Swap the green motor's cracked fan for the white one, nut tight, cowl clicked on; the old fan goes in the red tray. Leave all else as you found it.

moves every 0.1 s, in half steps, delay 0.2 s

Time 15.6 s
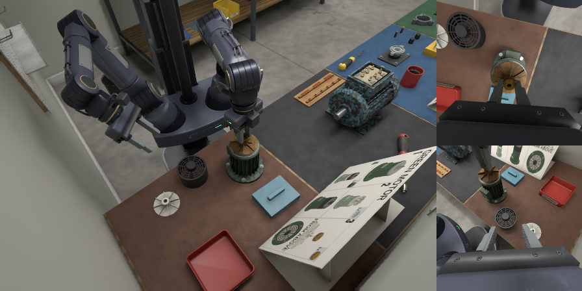C552 R436654370562578490484500401055e374605450 L502665378500600500556500583025e479615453

L499496503500390500500e474514488
L499496503500388500500
L499496503500390500500
L499496503500388500500
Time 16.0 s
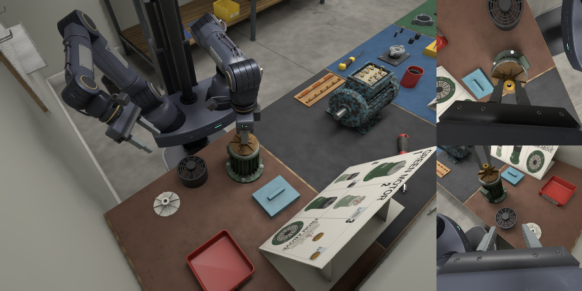C552 R436654370562578490484500401055e374605450 L502665378500600500489500599025e475617451

L499496503500388500500e478520485
L499496503500390500500
L499496503500390500500
L499494503500392500500
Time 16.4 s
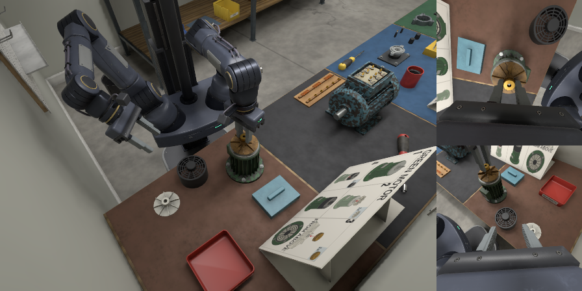C552 R436655370562578490484500401055e374605450 L502665378500600500415500552025e470621448

L499494503500396500500
L499494503500432500500
hold
L499494503500496500500
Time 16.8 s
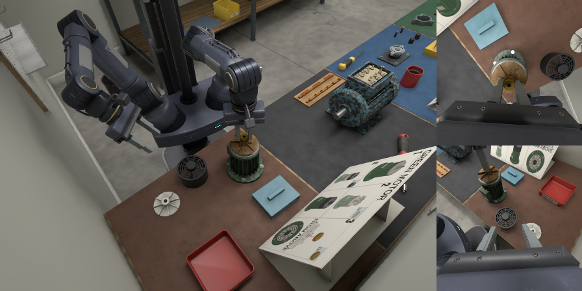C552 R436654370562578490484500401055e374605450 L502665378500600500402500481025e467624446

hold
hold
hold
hold
